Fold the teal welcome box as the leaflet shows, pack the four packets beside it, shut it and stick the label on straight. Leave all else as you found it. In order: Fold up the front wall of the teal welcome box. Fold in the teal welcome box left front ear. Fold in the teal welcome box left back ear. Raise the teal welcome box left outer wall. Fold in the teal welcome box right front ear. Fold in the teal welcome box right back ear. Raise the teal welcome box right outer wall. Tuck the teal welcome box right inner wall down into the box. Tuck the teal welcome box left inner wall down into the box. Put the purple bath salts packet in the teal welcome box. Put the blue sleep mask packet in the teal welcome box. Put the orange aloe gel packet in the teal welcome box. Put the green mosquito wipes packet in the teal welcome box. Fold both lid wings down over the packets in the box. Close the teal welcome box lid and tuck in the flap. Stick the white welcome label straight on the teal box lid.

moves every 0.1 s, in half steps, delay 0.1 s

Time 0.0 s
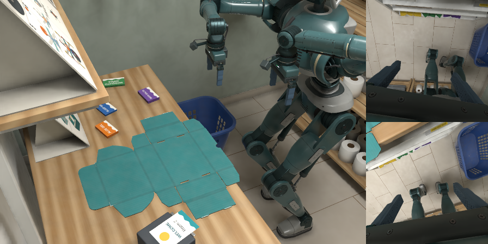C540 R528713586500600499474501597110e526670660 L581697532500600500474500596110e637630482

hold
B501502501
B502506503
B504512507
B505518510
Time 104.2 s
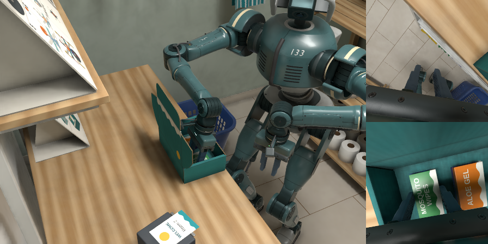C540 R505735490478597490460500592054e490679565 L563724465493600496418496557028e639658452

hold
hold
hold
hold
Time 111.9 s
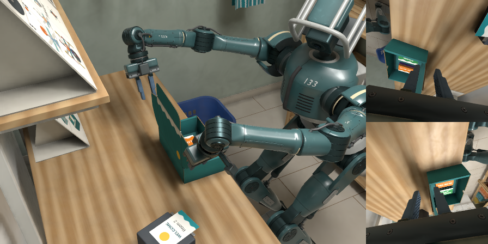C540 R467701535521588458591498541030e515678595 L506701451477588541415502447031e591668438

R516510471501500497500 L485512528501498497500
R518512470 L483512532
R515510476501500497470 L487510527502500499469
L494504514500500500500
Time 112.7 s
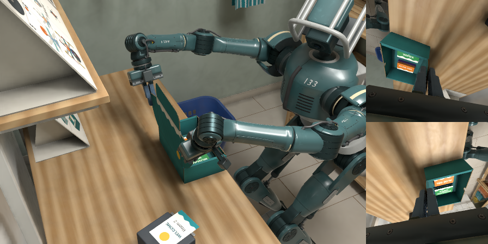C540 R470703528522588459591496541003e515679593 L503704458477588541416503446003e588669441

L500500500
hold
R504500500500510500500 L504500503500490500500
R514500504501532502500 L511500508498470501500
R522500507501548502500 L515500512497456504500e553472472
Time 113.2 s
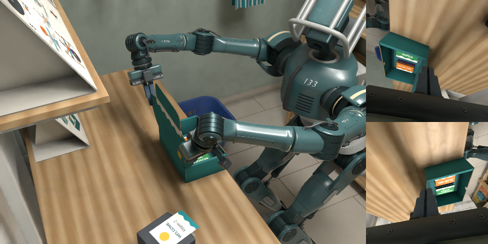C540 R471703528520588458592497538002e515680595 L503704459477589540417504444002e589669440

R528500506499560503500 L517502516497448504500e553470477
R535500502500572504500 L518502522496436505500e552464484
R539500497498580505500 L518504526495428507500e550454496
R538502491495580507500e513478543 L517504527496426509500e536446513
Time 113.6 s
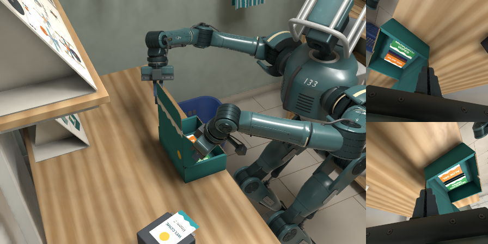C540 R476703529497588453600500493002e516682614 L507703462461588526447501415002e601662434

R535504486493580508500 L510506528495426512500e519440528
R534506482491580509500 L506508529497426515500e503436544
R530508480488580511500 L502510530497426520500
R526508477484580513500 L500510530498428522500
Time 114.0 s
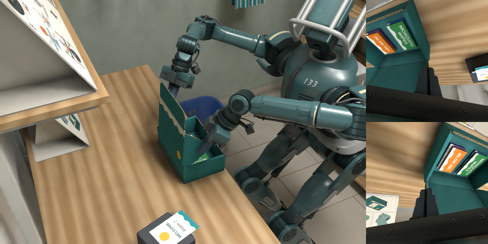C540 R484704527463584461577504436002e518677619 L509705470446584498500498400002e606650440

R521512480479570516500 L498512526498438526500e465470554
R518518486477550526500 L500520518493456533500e467496528
R512526493476530535500 L503528510487472543500e470512511
R509532500478512543500 L505532504481488546500e467526502
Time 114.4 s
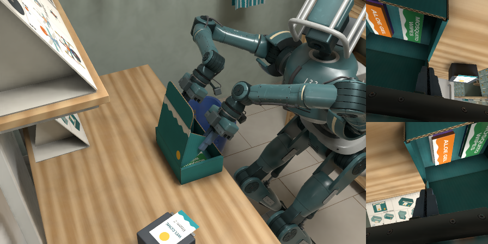C540 R489707522435572474536499407002e517674611 L509708476437572471544502410002e601643450

R505536506480500549500 L505536502477500546500e459544490
R503538510485490553500 L508538498471510547500
R504532512490488546500 L510532497472512537500
R504518507497492524500 L507518501485506519500
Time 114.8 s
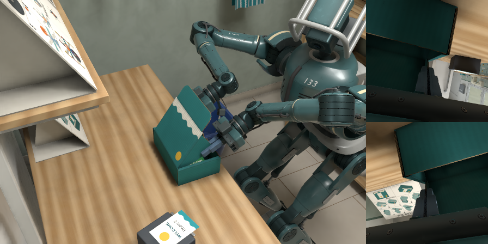C540 R491715523415539465536497407002e515681612 L511716476416539462543504410002e593651448

L500504500496500505522
hold
hold
hold
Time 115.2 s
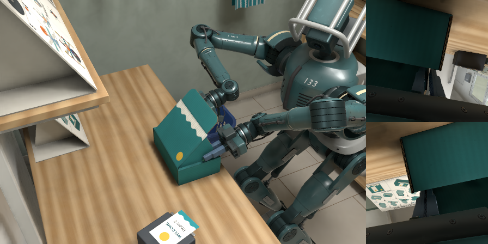C540 R491718524413530462540500408002e515684614 L512718476413529461541501409015e590654448

hold
hold
L512496505499502498500
L535490515500506491500
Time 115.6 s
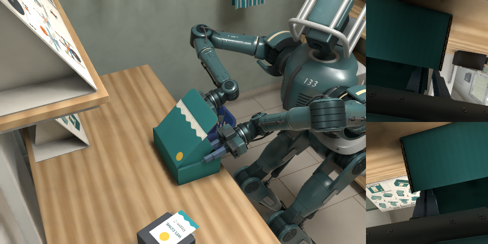C540 R491718524413530462540500408002e515684614 L512718476413529461541500409024e590654448

L553484519499512485506
L557486513495520482500e563488460
L550490496492528477500e590506435
L535494468489542470500e630518420
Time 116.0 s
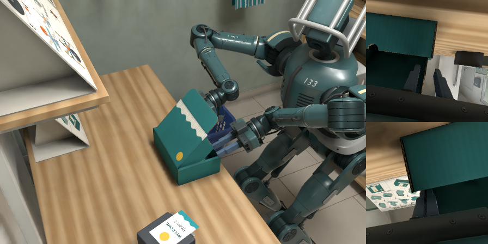C540 R491718524413530462540500408002e515684614 L523715479412539471529494404030e599651444

L524498447487552466500e649510435
L517492450487548466526e620480480
L509476475489532470500
L502466490490518472500e526428554
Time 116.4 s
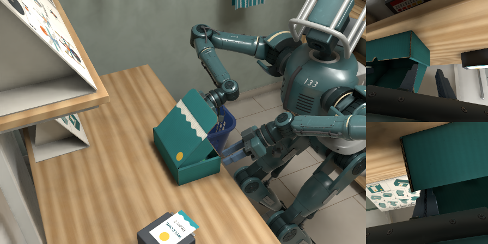C540 R491717524413530462540500408002e515684614 L528713470418558496492482402043e626651432

L499464494490512472500e509444547
L500464496488510473500e501470527
L498456496485512467500e489494508
L497436499482514453500e463500508
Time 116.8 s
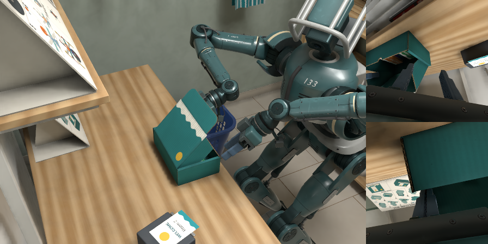C540 R491717524413530462540500408002e515684614 L528704469432573498478477405056e630640441

L498420505479516443505e438486528
R502500499498500501500 L491414518477524440500e410484543
L479420529478532441500e390488562
R500500500 L457448552486546451500e380498577
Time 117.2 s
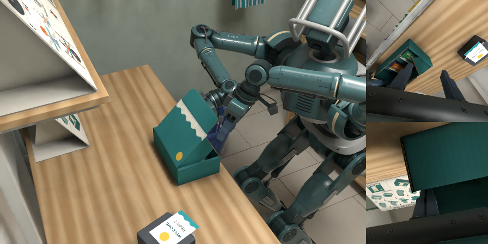C540 R491717524412530462539500408002e515684613 L526686471466594493453477415061e617638446

L434474577493560461500
L431492579497558472500
L439498568500550478500e404530584
L446496560499544480500e414534595
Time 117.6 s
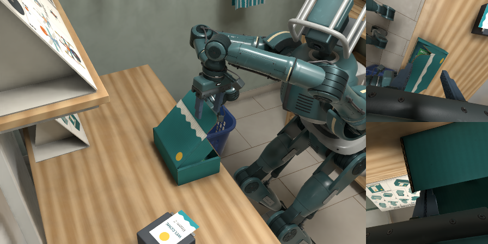C540 R491717524412530462540500408002e515684613 L513680486490599497418490443061e591640463

L461498546500532487500e438532576
L483502520e475518534
hold
hold
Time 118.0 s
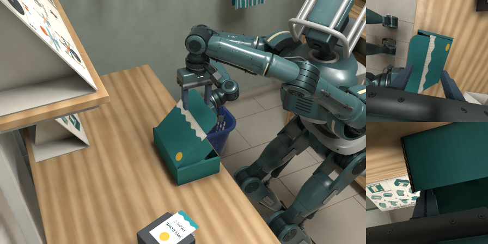C540 R491718524412530462540500408002e515684613 L507680494497600499408497460061e578646478

L500504500
L502520499500502500500
L504536498
R500500500 L502540499
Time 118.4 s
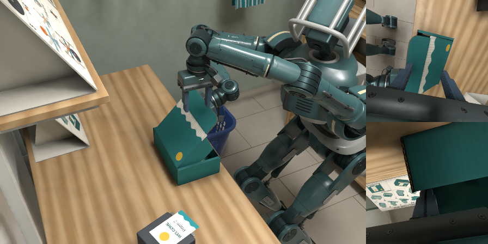C540 R491717524412530462540500408002e515684613 L507683493497600499408497460061e579646477

L502534499500500500497
L506530503500500500497
L512530505500500500496
L511532503
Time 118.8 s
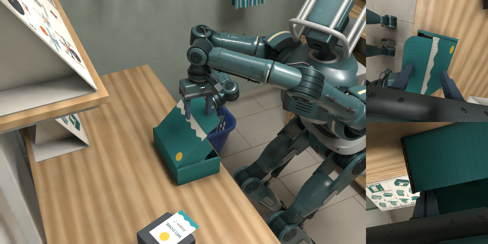C540 R491718524412529462540500408002e515684613 L509690494497600499408497460057e580647473

L508536503498500501496
L505536502
L503534501499500503495
L499532498498500505500
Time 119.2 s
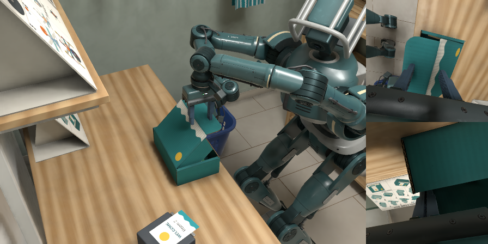C540 R491718524412529462539500408002e515684613 L511696495497600499408497460050e581647469

L496530497497500508495
L495528496492500515500
L492528493489500522493
L489526492486500525500e524478494
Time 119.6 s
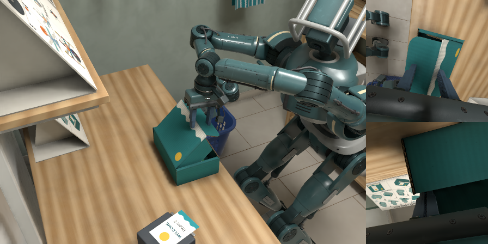C540 R491718524412529463539500408002e515685613 L510700495487599495409486460043e584646466

L486528491485502528490
L486524491487502527500
L486524491488500524490
L485522490488500524490
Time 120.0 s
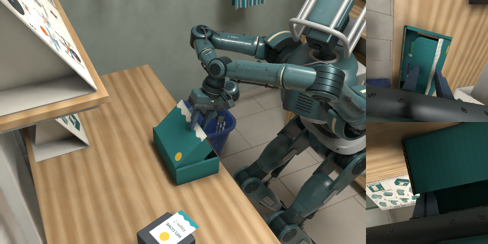C540 R491718524412529463539500408002e515685613 L507702494465593486415462463030e590641465

L488518490488500524490
L488514490485500528490
L488512490484500529490
L492512493490500519500
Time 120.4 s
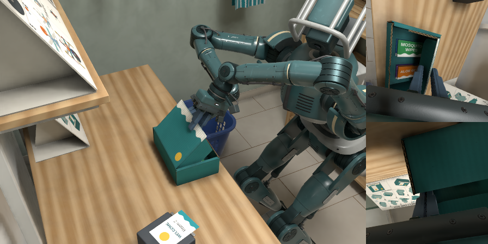C540 R491718524412529463539500408002e515684613 L504702493445580477427440468015e594636466

L498512496498500501513
L505514497508500476500
L511512503516500458519
L515506508519498454500
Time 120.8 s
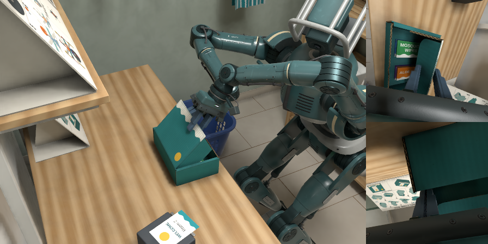C540 R491717524412530463539500408002e515684613 L505704492449584478423445467032e594636467

L518498509517498459510
L518496509514500463500
R500500500498500501522 L515494508515500467500
L513498507509500482497
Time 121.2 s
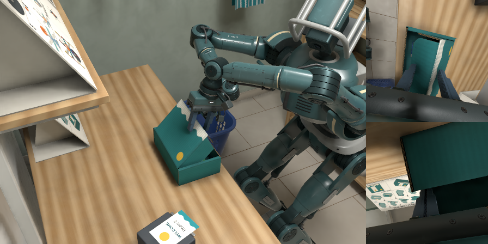C540 R492717524413530462540499408002e515684613 L508703494477597490411475462048e588643465

R504500503 L507504505501500497500
R524496512505496497500
R544490520510492493500
R552486522510492493500e507478517
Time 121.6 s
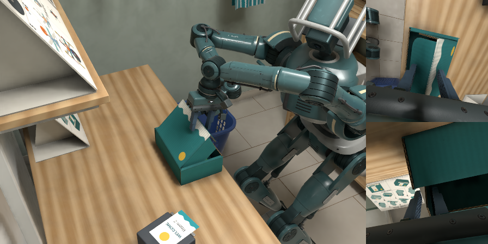C540 R495716525414532461542501409024e515684614 L510703495481598492410479461045e586644465

R550486521511486492500e511472530
R521494523520466483500
R497502524529446473476
R484506517526440473500
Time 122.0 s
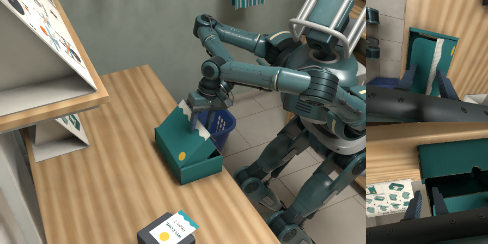C540 R502715530427546450559507420024e519679625 L510703495481598492410479461045e586644465

R480506504519446476500
R483504498510466485500
hold
R500500500
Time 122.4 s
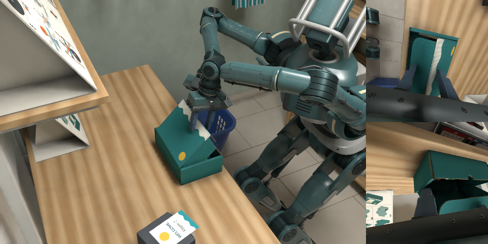C540 R499715531453562437582505444000e527678641 L510703495481598492410479461045e586644465

hold
hold
hold
R497520495500496500500 L505502502493498513496
R494538489500494500500e493510490 L511504503487496527490
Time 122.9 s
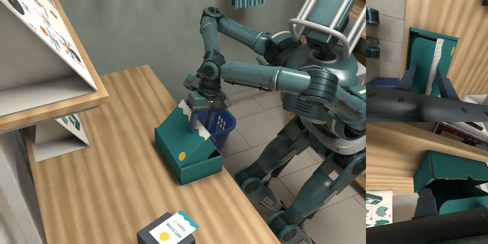C540 R499715531453562437582505444000e527678641 L510703495481598492410479461045e586644465

R496528493500496500500 L513514502484496538500
R499510498 L510522502480498544500
L507526501479500545500
L507528501479502542500e516478526
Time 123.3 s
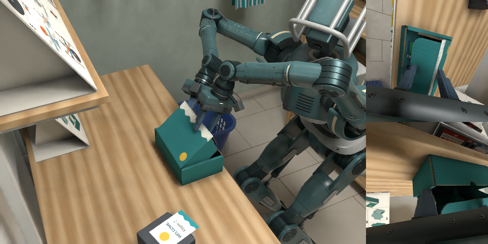C540 R498719530454561435584506446000e526679640 L512706496456587479421451463043e595636466

L508530503481502537500e498496513
L509530504485502533500e484508508
L509532504490500523500
L508530507494500514500
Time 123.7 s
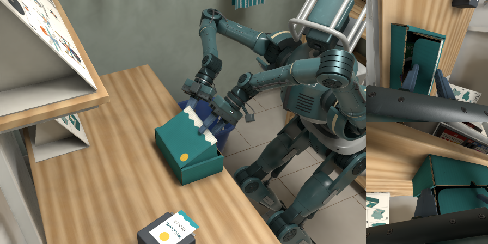C540 R498719530454561435584505446000e526679640 L514712496432566469440425472036e595634470

L505518504
L503508501501500497506
L504506498512498471500
L506506499525498444500
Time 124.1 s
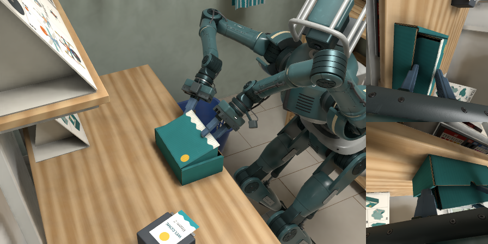C540 R498719530454561435584505446000e526679640 L516716497429562467444421474041e593635472

L512512505533500433500
R500506500 L513514507533500430500
R499492503 L511520508532500431500
R497478506 L509524509529500439500
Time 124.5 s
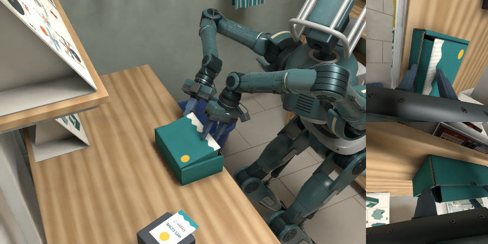C540 R498719530454561435584505446000e526679640 L518718498465592483417461461042e591641462

R494476519 L505528506519500458500
R492484531 L504528503509500479500
R491488539 L501518502504500491500
R492492540
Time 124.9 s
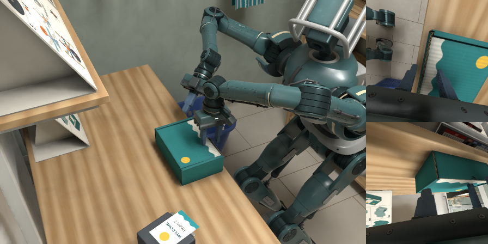C540 R497715534455561435584505446000e529679644 L519723499495600498410495458042e582652460

R489494540
R490492537 L503502501
R493494522 L509458504
L515414508
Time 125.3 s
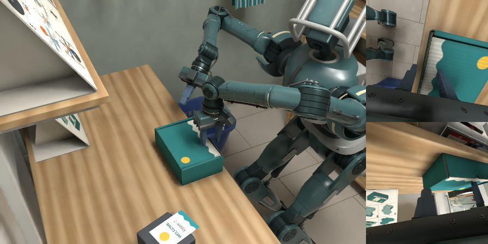C540 R496713543455561435584505446000e534681652 L519722499496600499410496458042e582652460

L512430505
hold
R500502500 L499500498
hold
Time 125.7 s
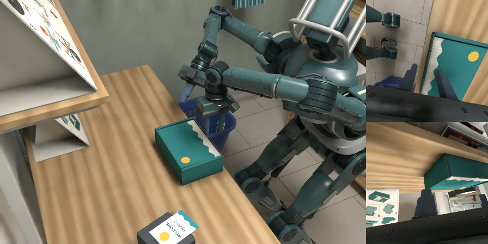C540 R495713544455561435584505446000e535681653 L521710500497600499409497458042e585648461

hold
hold
L490486442484494522486
L481474383471488544500e572462460
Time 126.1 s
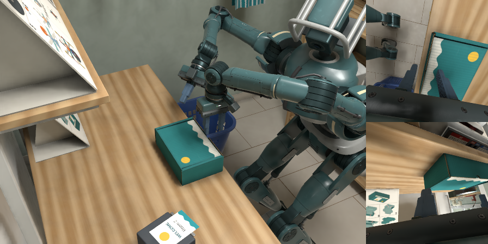C540 R495713544455562435584505446000e535681653 L521710500497600499409497458042e585648461

L482472363470486550500e580464455
L480482364469488548500e571482454
R498502501 L477492365471488547500e558510442
L478500367472488546500e544542429
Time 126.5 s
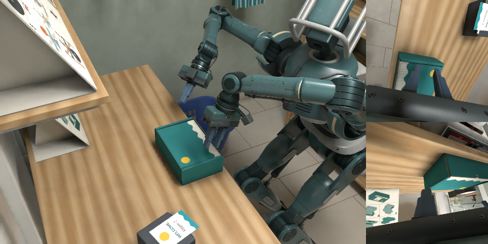C540 R495713544455561435584505446000e535681653 L517705472465590475422457454028e601642451

L479510371473490543500e534564423
L480516372472490542500e531578425
L482522376474490541500e527590431
L485526386478490536500e524580447
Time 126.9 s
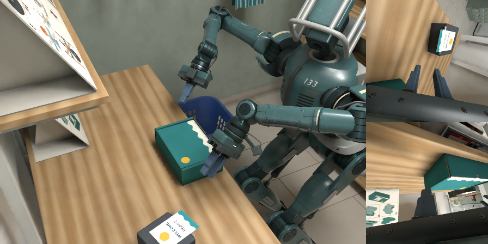C540 R495713544455561435584505446000e535681653 L512707442441567454446425461028e610654435

L491516430486494521500
L497506477
hold
hold
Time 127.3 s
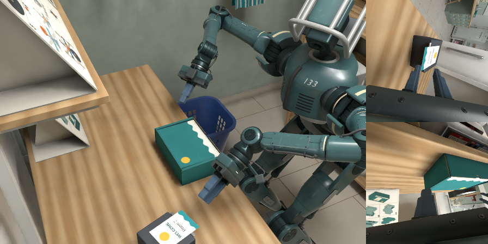C540 R495713544455561435584505446000e535681653 L511711426434551444461414467028e613665428

L483518484
L465534471
L464536469
L468528474
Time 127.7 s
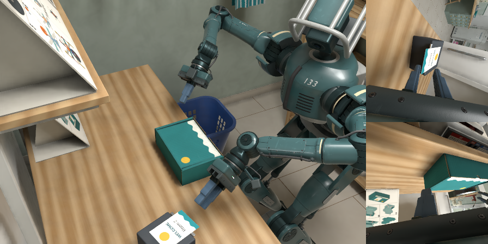C540 R495713544455562435584505446000e535681653 L507715423434551444461414467028e610667428

L470522477
L473520478
L484512486
L495502496499500503472
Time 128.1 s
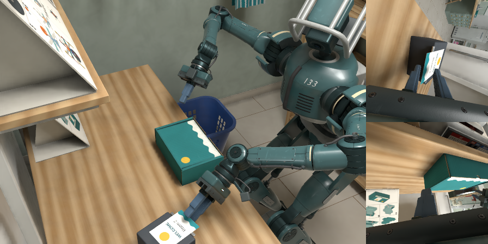C540 R495713544455562435584505446000e535681653 L500720417435551444461414467028e605671429

L499492498
L499488498500500500500
L499486498
L500490500
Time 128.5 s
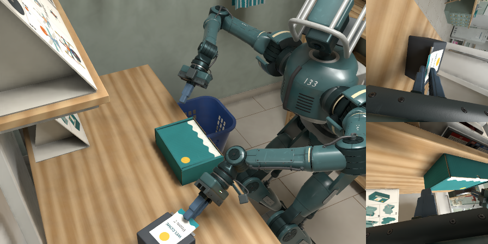C540 R495713544455562435584505446000e535681653 L499720416434550444462413467005e605671429

L501500502
L500496500
L498478496e501484506
L495458494
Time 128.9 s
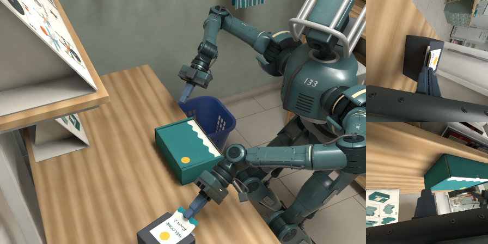C540 R495713544455562435584505446000e535681653 L499718416434550444462413468000e605670429

L493444495
L492440493
L492436493
L492432493
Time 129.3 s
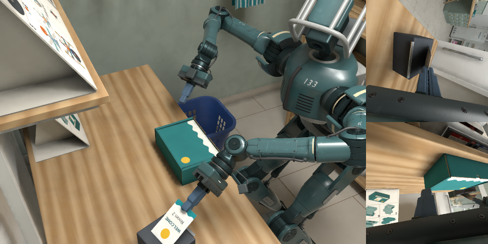C540 R495713544455561435584505446000e535682653 L498707415434550444462413467000e606665431

L490428494
L492432493e497472515
L495458496
L499486498
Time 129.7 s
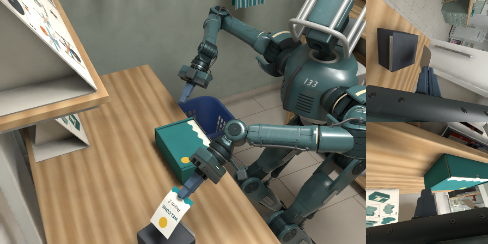C540 R495713544455562435584505446000e535681653 L496691413434550444462413467000e606660433

L499500498
hold
R493498495502502499530 L505500509
R459484470505506493500e470464452 L523496551500502500500
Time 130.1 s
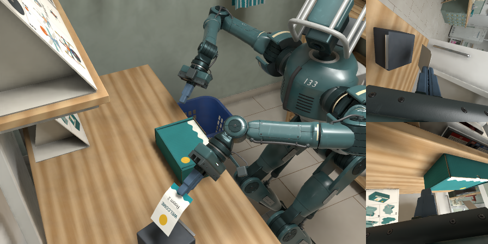C540 R495713544455562435584505446000e535681653 L495690413434550444462413467000e606659434

R425468440510512485500 L544490597500504500500
R413458426516516483500 L553492617500504500500
R421458422517518480500 L553496617500506500500
R435460419517520477500 L545500612500506500500e505470518
